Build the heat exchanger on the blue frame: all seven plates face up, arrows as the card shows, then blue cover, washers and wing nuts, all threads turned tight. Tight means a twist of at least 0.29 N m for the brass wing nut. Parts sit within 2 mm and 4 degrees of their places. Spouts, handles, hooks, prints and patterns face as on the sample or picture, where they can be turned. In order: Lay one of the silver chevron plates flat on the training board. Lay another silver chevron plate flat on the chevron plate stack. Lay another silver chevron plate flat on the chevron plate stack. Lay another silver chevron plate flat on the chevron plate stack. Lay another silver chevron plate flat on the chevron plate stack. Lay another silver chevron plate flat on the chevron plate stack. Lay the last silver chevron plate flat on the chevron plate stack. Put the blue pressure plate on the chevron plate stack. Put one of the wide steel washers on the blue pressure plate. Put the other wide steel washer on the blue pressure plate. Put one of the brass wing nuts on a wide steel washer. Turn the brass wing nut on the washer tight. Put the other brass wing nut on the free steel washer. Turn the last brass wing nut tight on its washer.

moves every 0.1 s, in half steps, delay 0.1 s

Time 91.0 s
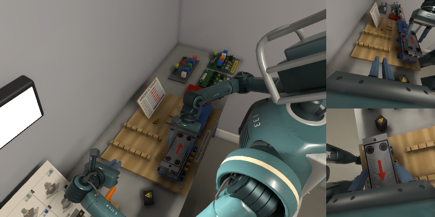C545 R526707400478587456410499543076e600671465 L467696376536556575590500457010e508686296

R500524500
R500522500
R500512500
hold
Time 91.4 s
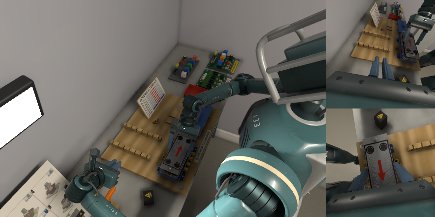C545 R526713400477587456410498543076e601673464 L467696376536556575590500457010e508686296

hold
R502496499497500500500
R502494499496500501500
R500498500
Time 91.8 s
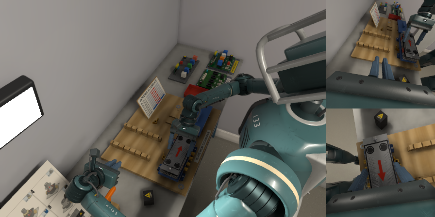C545 R526712400478587455410499543076e601673464 L467696376536556575590500457010e508686296

R500504500
R500506500
R500502500
hold
